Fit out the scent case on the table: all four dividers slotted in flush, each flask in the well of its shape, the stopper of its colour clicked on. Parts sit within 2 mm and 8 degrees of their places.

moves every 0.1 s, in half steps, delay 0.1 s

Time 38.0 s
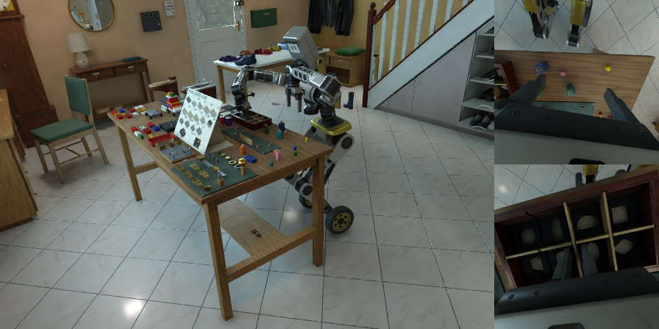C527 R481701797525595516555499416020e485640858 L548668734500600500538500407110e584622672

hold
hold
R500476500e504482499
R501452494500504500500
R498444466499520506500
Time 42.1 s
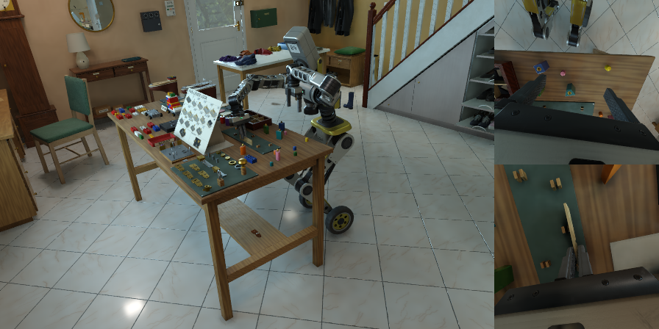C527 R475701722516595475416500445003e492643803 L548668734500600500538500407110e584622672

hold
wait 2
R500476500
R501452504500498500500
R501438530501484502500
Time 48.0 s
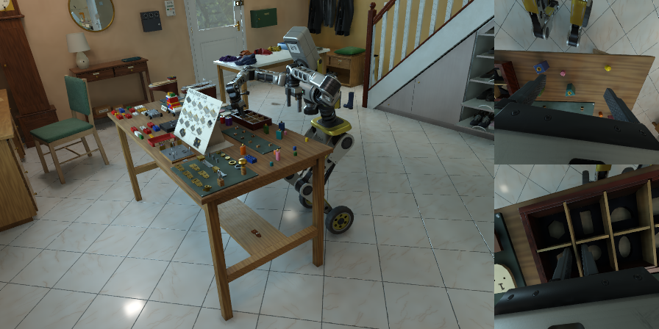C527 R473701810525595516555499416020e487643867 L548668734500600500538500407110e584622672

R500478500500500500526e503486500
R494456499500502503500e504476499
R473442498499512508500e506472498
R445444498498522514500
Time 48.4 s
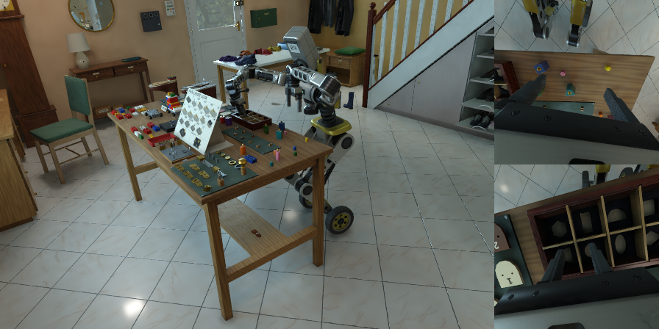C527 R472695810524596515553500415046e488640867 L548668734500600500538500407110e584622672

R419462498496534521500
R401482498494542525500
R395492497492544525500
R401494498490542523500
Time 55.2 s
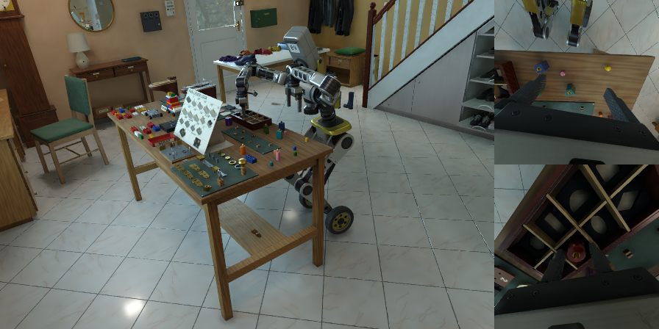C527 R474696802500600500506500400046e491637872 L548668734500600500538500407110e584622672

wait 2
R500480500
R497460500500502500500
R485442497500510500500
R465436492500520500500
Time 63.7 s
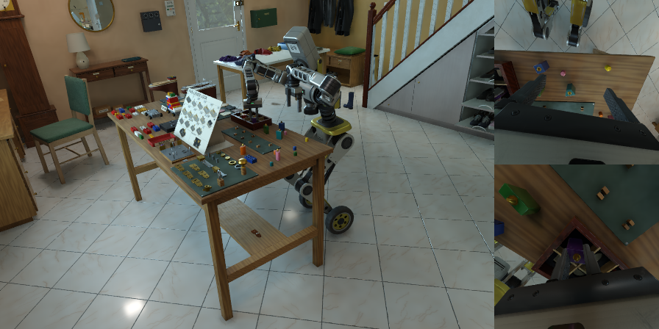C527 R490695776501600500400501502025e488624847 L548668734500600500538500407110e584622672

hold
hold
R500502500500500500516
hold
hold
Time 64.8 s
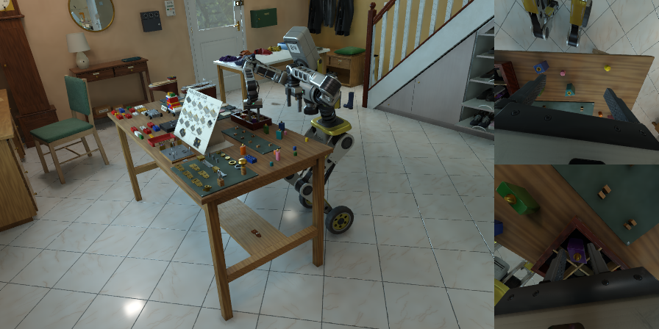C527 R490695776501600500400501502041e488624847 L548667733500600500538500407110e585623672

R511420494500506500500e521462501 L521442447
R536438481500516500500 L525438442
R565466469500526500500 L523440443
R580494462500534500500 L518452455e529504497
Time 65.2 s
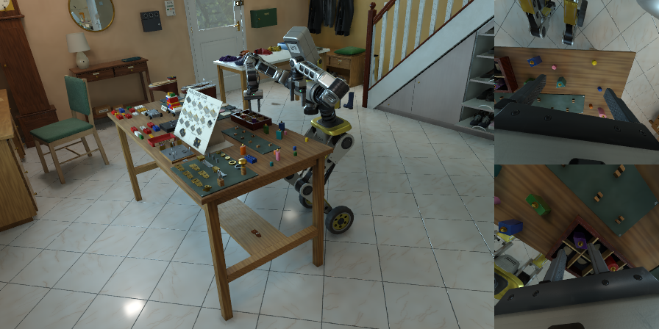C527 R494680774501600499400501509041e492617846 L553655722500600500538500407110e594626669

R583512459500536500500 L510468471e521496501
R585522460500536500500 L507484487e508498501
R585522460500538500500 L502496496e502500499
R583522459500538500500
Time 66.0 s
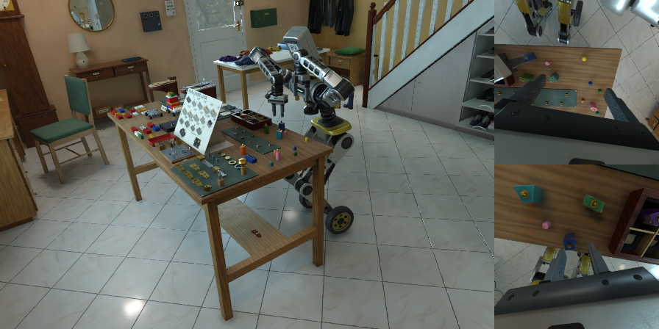C527 R527685759500600500416500554041e503606821 L555647715500600500538500407110e599626669

hold
R500500500499500498500
hold
hold
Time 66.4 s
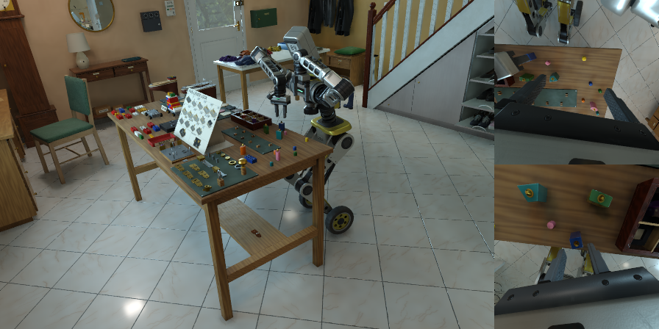C527 R531686757500600499419500559041e505605819 L555647715500600500538500407110e599626669

R500516500
R501534502502502499500
R501546502
R500548500500502500500
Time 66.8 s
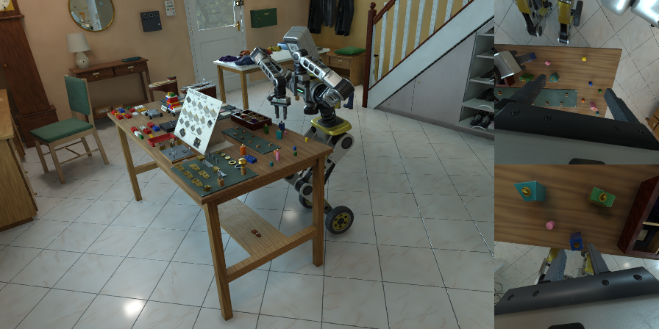C527 R531688757500600499419501559041e504606818 L555647715500600500538500407110e599626669

R500540500
R500528500
R500514500
hold
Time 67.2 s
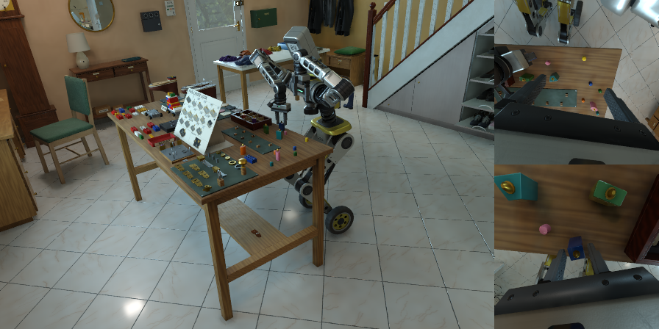C527 R531698757501600500420501560041e503609814 L555647715500600500538500407110e599626669

hold
R500498500500500500460
Re507494499
hold
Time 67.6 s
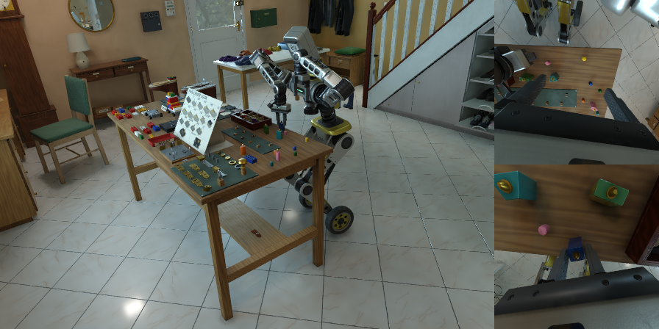C527 R531699757501600500420501560026e503609814 L555647715500600500538500407110e599626669

hold
hold
hold
R500480500
R498456501500502500500
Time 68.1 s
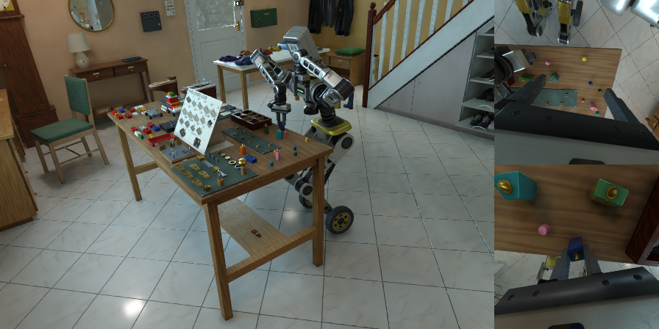C527 R531698757501600500420500560026e504608814 L555647715500600500538500407110e599626669

R491434508500504500500
R481424521500508500500
R460440543500514500500
R441466560502520499500
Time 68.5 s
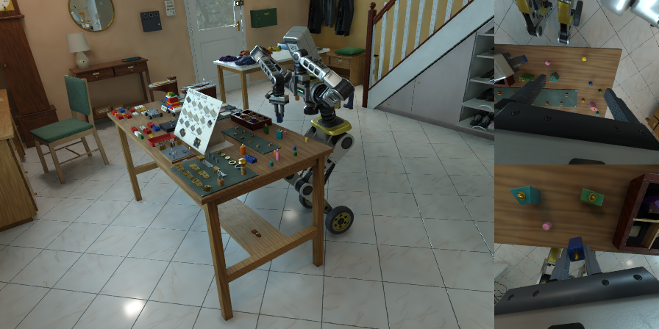C527 R529686759500600499422501563026e504604822 L555647715500600500538500407110e599626669

R431482571502524499500
R430484572503526500500
R433482569501524502500
R437484566500522500500e503506580
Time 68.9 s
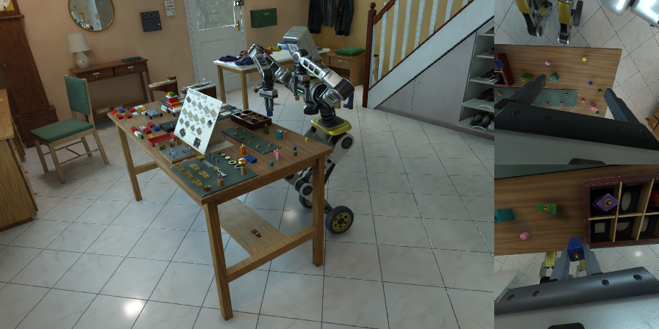C527 R513680775501600500436501577026e501605841 L555647715500600500538500407110e599626669

R452488552500518500500
R468492533501512502500
R483496517503506500500
hold
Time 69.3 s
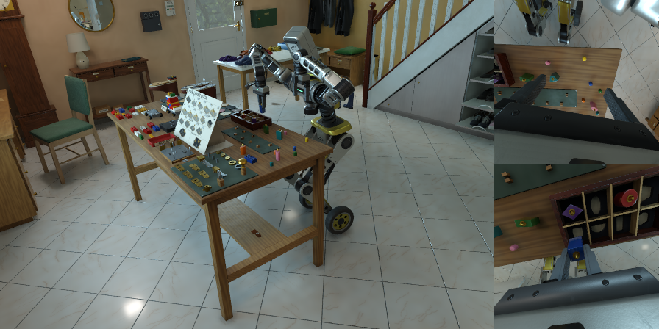C527 R504677785501600500445501583026e501606855 L555647715500600500538500407110e599626669

R500500500
hold
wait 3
R499524498498500501500
R499548498
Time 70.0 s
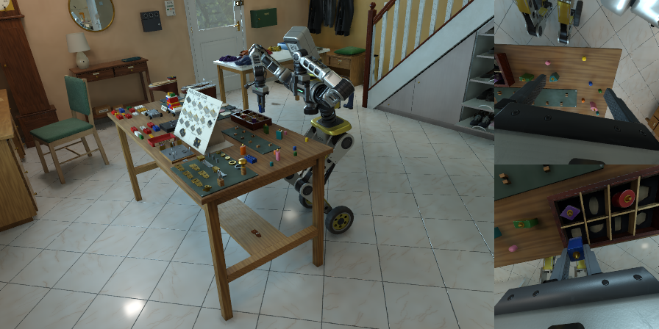C527 R503677785501600500445500584026e501606855 L555647715500600500538500407110e599626669

R500566500
R502570499
R500554500
R500532500
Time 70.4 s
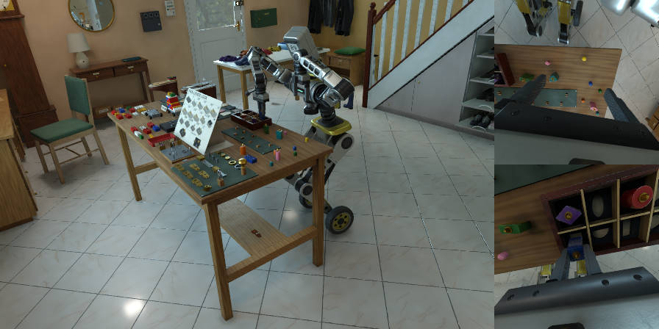C527 R503688785501600500445501584026e498610852 L555647715500600500538500407110e599626669

hold
hold
hold
R500500500
hold
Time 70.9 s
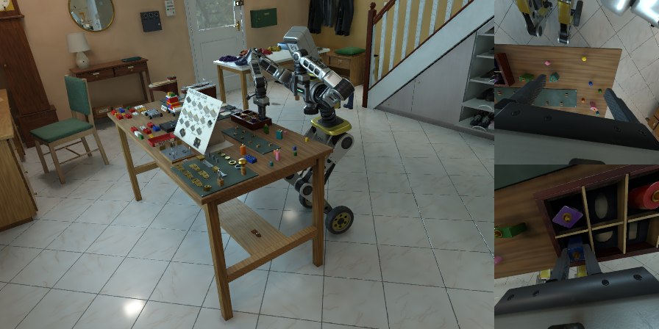C527 R503694785501600500445501584026e496611851 L555647715500600500538500407110e599626669

R500506500
R500510500
R500508500
hold
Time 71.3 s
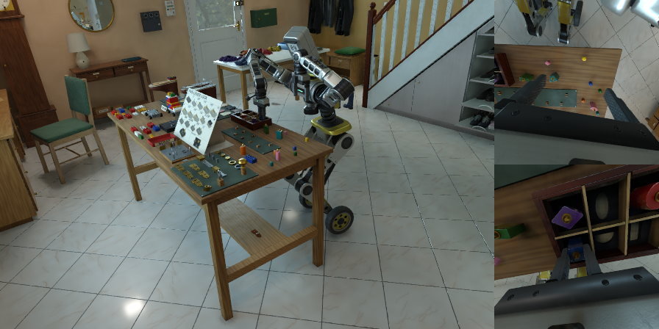C527 R503696785501600500445501584026e496612851 L555647715500600500538500407110e599626669

hold
R500502500500500500517
hold
hold
hold
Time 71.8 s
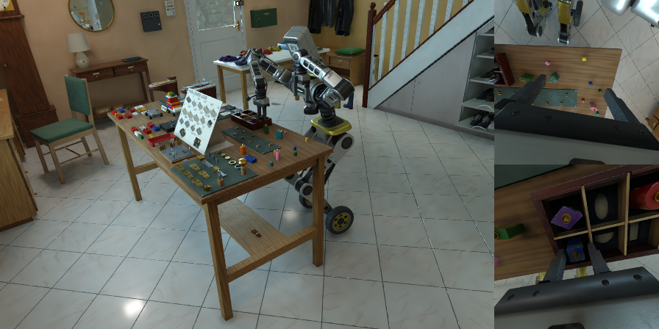C527 R503696785500600500445501584043e496612851 L555647715500600500538500407110e599626669

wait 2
R500476500
R499452496500496500500
R502440480500476500500e513482497
R506444462500456500500
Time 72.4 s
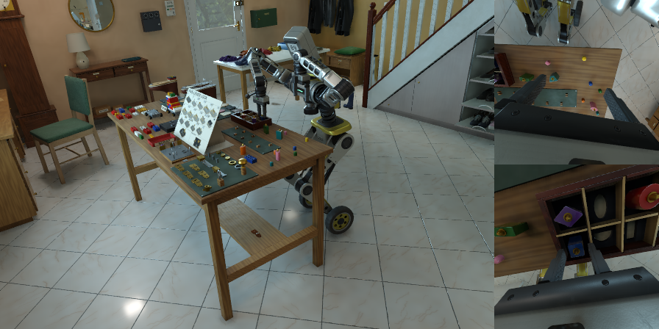C527 R503691784500600500444501583043e497610852 L555647715500600500538500407110e599626669

R507462448500440500500
R506486441500430500500
R507496438498428501500
R507496438498428501500
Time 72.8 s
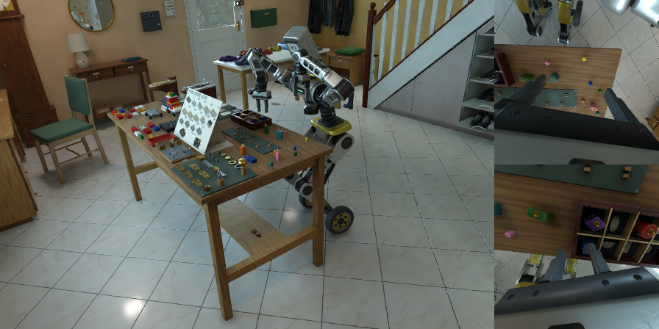C527 R504682776501600500419501559043e496610844 L555647715500600500538500407110e599626669

R508496440498428501500e492516442
R508498440500428500500e496516441
R508500440500428500500
R508506443498432501500
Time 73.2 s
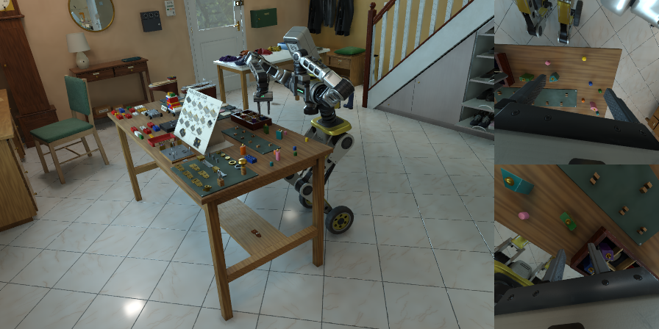C527 R506682761500600500400500502043e494614831 L555647715500600500538500407110e599626669

R505520458498450501500
R503528475500470500500
R501520489500486500500
R500508497
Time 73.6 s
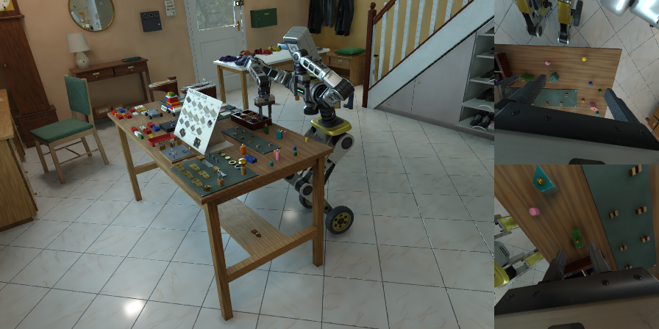C527 R508685752500600500407500464043e493619821 L555647715500600500538500407110e599626669

hold
hold
hold
R500516500500500500490
R497532500
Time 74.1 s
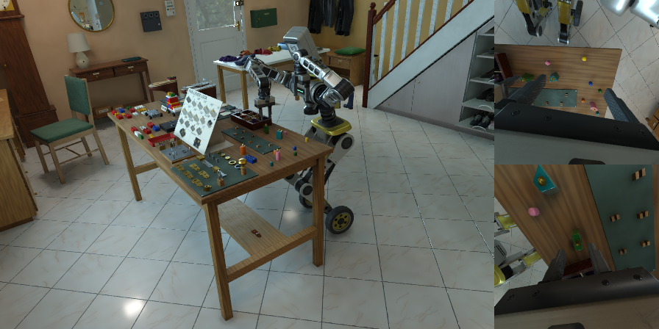C527 R508686751500600500407500462043e493620821 L555647715500600500538500407110e599626669

R497546500500502500500
R499548498
R499540498
R500528500
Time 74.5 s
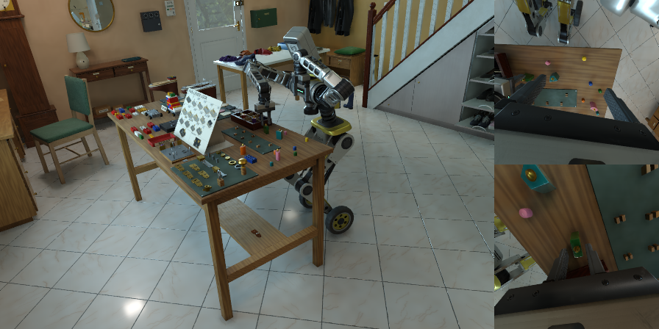C527 R507695751500600500407500463033e491624820 L555647715500600500538500407110e599626669

R500514500
hold
hold
R500500500500502500467
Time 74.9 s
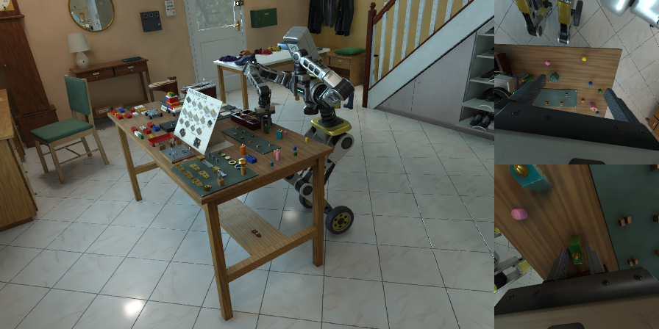C527 R507699751500600500407500463033e491626819 L555647715500600500538500407110e599626669

hold
R500500500500500500500
hold
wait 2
R500474500
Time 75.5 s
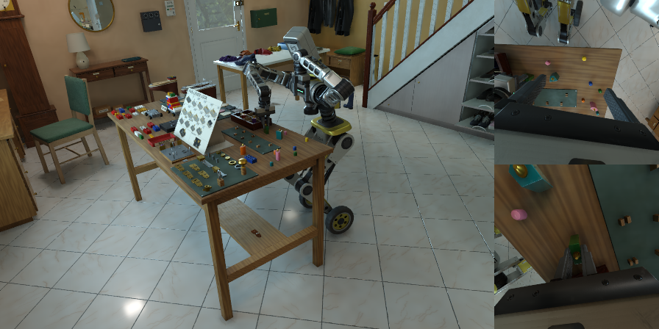C527 R507699751500600500407500464017e491625819 L555647715500600500538500407110e599626669

R498448501e510472510
R498420507500504500500
R494408518500512500500
R482424548500532500500
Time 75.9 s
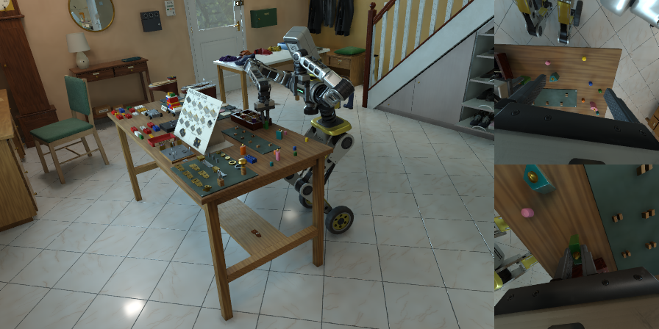C527 R507689752500600500406500465017e493620821 L555647715500600500538500407110e599626669

R473450578500552500500
R468474598500564500500
R466488602502568499500e509484603
R465494603502568499500e516490603
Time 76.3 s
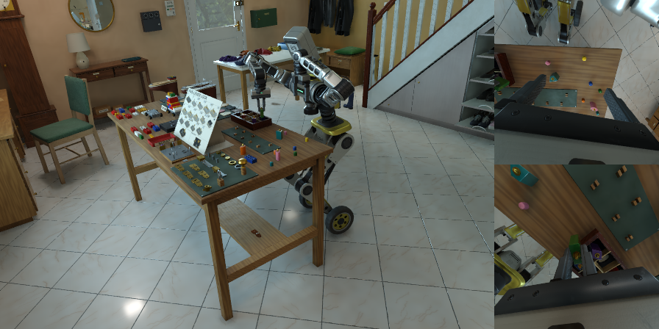C527 R502676766499600499400499498017e494614838 L555647715500600500538500407110e599626669

R465494603502568499500e520496602
R465494603500568500500
R465494603500568500500
R465496603503568500500
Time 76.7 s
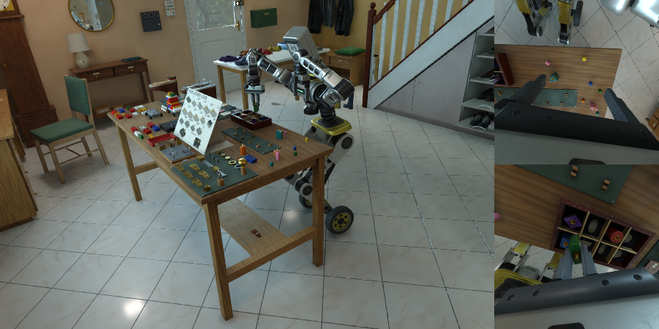C527 R495675786500600499409501542017e498614861 L555647715500600500538500407110e599626669

R465502597503564500500
R475516568503546500500
R486528537502524499500e510514528
R496520514
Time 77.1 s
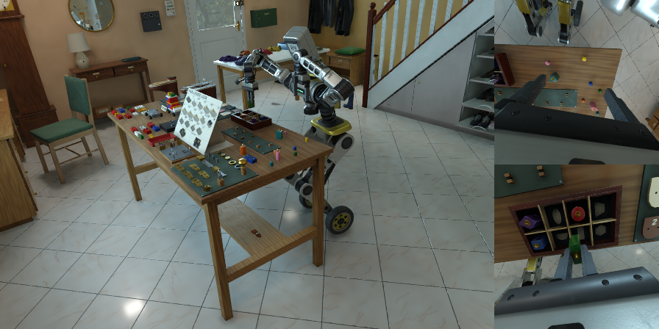C527 R488675807500600499440501580017e503619879 L555647715500600500538500407110e599626669

R500506503501502502500
hold
hold
hold
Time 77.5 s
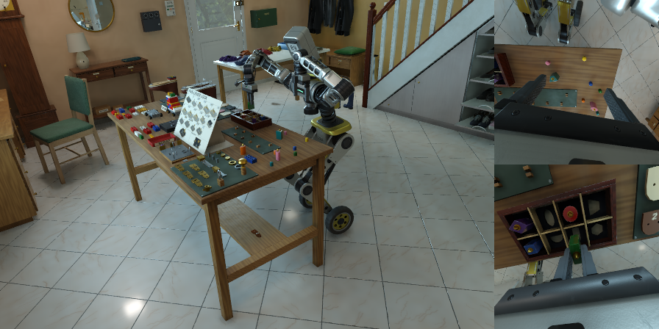C527 R487679810500600500445500584017e504620880 L555647715500600500538500407110e599626669

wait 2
R497522500500502500500
R497546500
R500560500
R502562499
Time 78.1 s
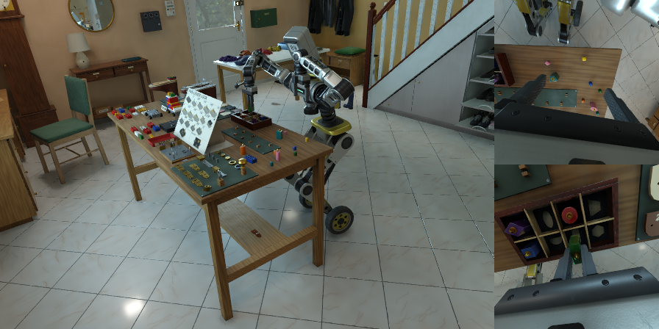C527 R486682810500600500446500584017e502621880 L555647715500600500538500407110e599626669

R500548500e486528501
R500530500e488526504
R500512500
hold
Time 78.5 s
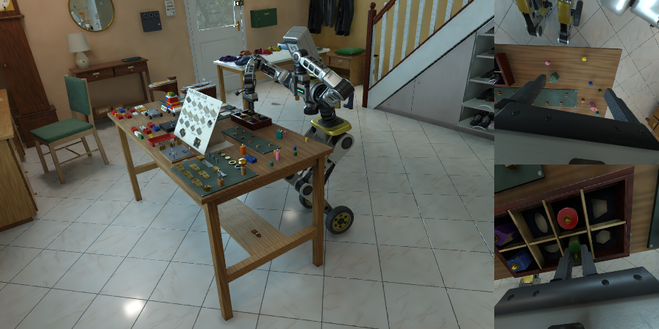C527 R486694810500600500446500584017e499626880 L555647715500600500538500407110e599626669

hold
hold
R500498500
R500490500
R500482500
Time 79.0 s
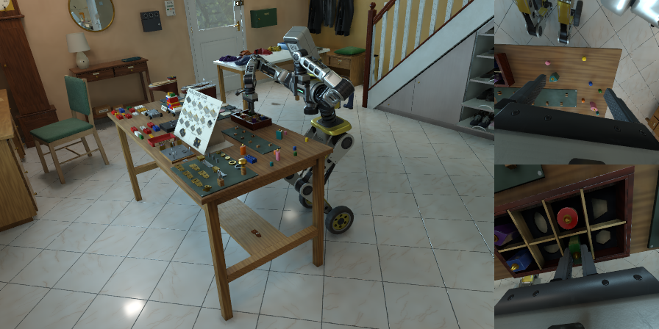C527 R486694810500600500446500584017e499627880 L555647715500600500538500407110e599626669

R500482500
hold
hold
R500498500
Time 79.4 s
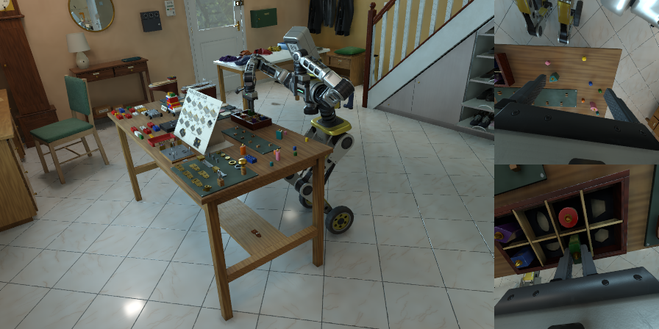C527 R486691810500600500446500584017e500626880 L555647715500600500538500407110e599626669

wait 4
R502508499500502500500
R503516500
R503518500
R500516500
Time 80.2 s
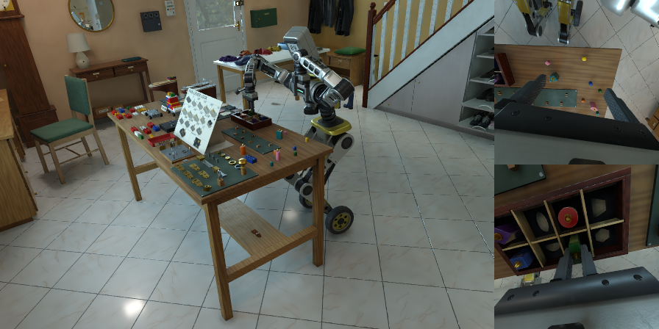C527 R487692810500600500447500585017e499626880 L555647715500600500538500407110e599626669

hold
hold
hold
R500506500
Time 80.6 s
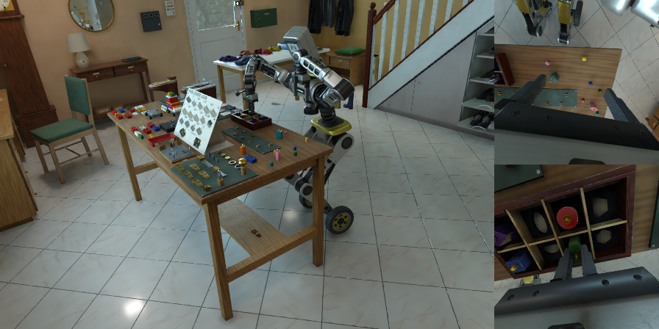C527 R487694810500600500447500585017e499627880 L555647715500600500538500407110e599626669

R500510500
R500508500
hold
hold
R500502500500500500517
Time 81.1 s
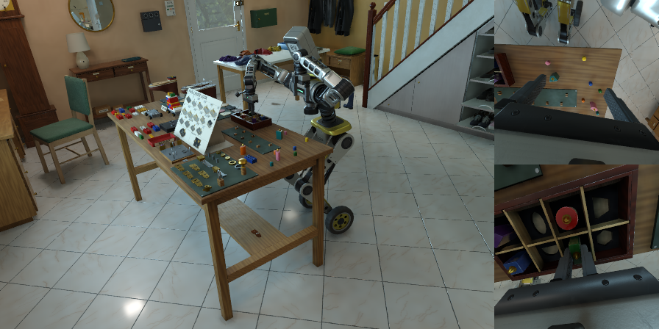C527 R487696810500600500447500585017e499628880 L555647715500600500538500407110e599626669

hold
hold
hold
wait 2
R500478500499500498511
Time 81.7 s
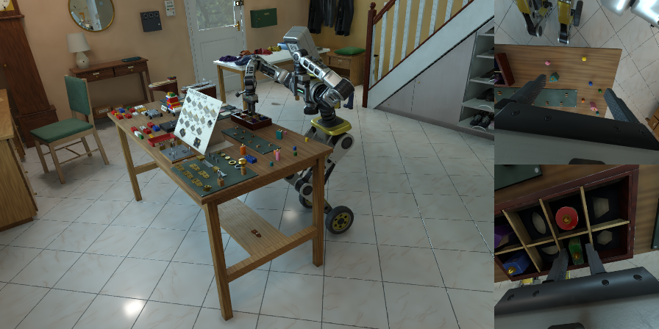C527 R487696810500600500447500585034e499628880 L555647715500600500538500407110e599626669

R494456499500504500500
R472440497500520500500
R447438494500536500500
R424460492500550500500e496476473
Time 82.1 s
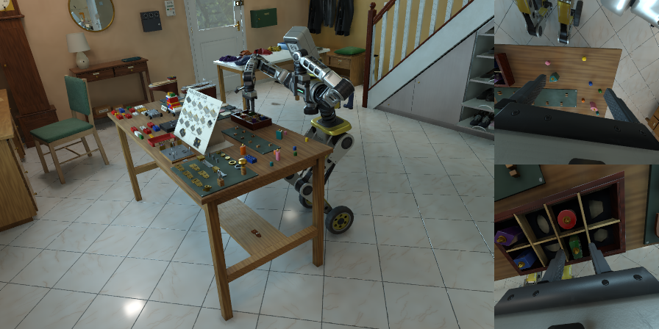C527 R484688809500600500452500588045e500626880 L555647715500600500538500407110e599626669

R409484489500562500500
R400496488500566500500
R399498489500568500500
R400498488500568500500
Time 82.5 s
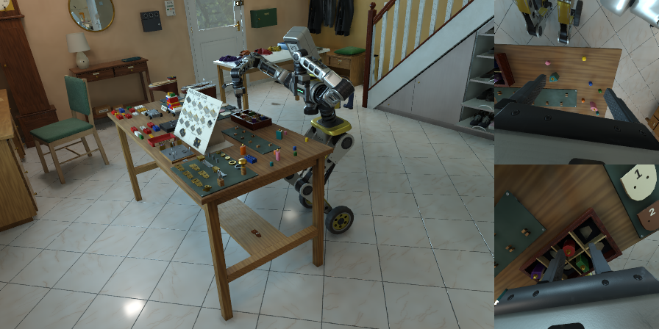C527 R466682807500600500493500600045e497622872 L555647715500600500538500407110e599626669

R400498488501568502500
R399498489501566502500e470516437
R402500489500566503500e467524434
R404504490498564501500e471526426
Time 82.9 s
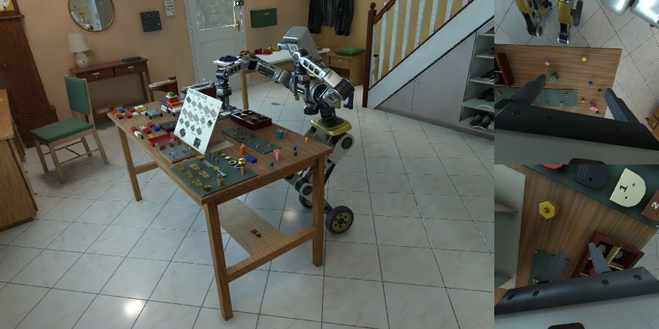C527 R444681804501600500543500590045e491623859 L555647715500600500538500407110e599626669

R410508490500560500500
R437520492501544502500
R467530494501524502500
R486522498
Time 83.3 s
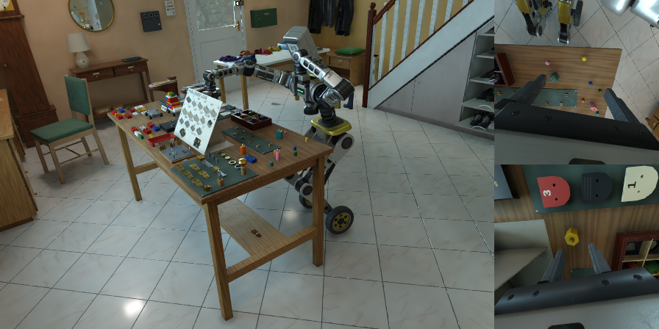C527 R427682802501600499574500567045e486630843 L555647715500600500538500407110e599626669

R494510499
hold
hold
hold
R500514500500492500500
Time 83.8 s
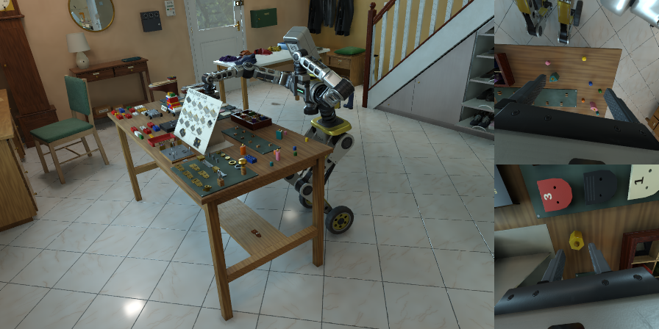C527 R424686802500600500578500562045e485632841 L555647715500600500538500407110e599626669

R500530500500484500500
R500546500500486500500
R502552499
R502544499
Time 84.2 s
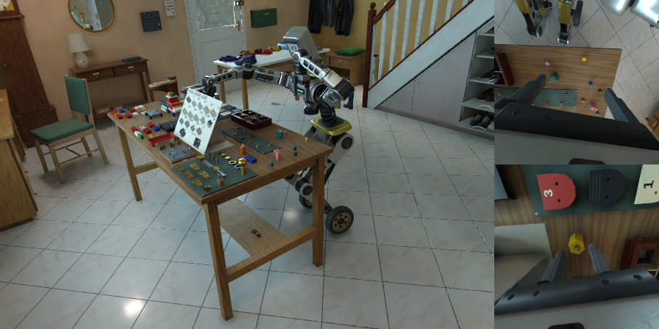C527 R424692802500600500573500568045e484634842 L555647715500600500538500407110e599626669

R500528500
R498512501
hold
hold
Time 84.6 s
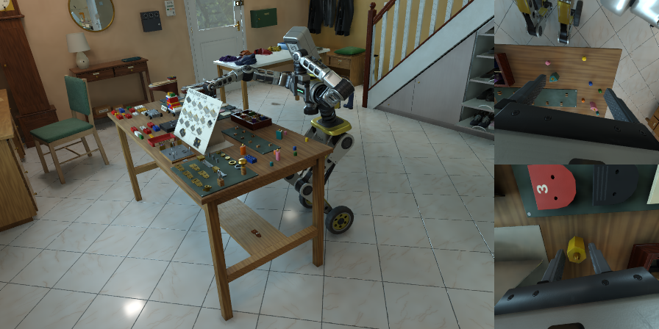C527 R424699802500600500573500568045e483637843 L555647715500600500538500407110e599626669

R502500499
hold
R500500500500500500460
R500500500500500500460
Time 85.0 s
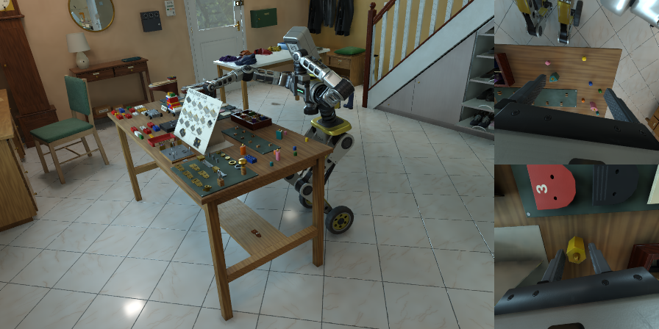C527 R424699802500600500573500568045e483637843 L555647715500600500538500407110e599626669

R500500500500500500461
hold
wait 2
R500476500
R504450502
